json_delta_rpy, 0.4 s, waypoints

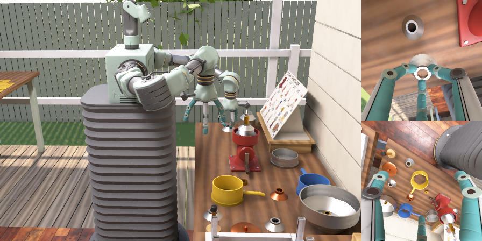R 338 -331 351, 0 0 -100, 0 100 0, 142, tips 0 -82 147, 71 41 147, -71 41 147. L 482 215 123, 0 0 -100, 20 -98 0, 30, tips 0 24 146, 18 -10 146, -21 -12 146. Base. Camera 301 -1629 861, -4 93 -36, 100 4 -1

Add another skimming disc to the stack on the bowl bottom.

{"right": {"position": {"x": 0.1, "y": 0.0, "z": -0.1}}, "left": {"position": {"x": 7.4, "y": -27.4, "z": 110.0}, "rotation": {"roll": 0.1, "pitch": 0.3, "yaw": 0.0}, "grip": 0.10, "thumb": {"thumb_x": 0.0, "thumb_y": -10.7, "thumb_z": -4.5}, "index": {"index_x": -15.6, "index_y": 8.6, "index_z": -8.5}, "middle": {"middle_x": 15.7, "middle_y": 8.9, "middle_z": -7.4}}}
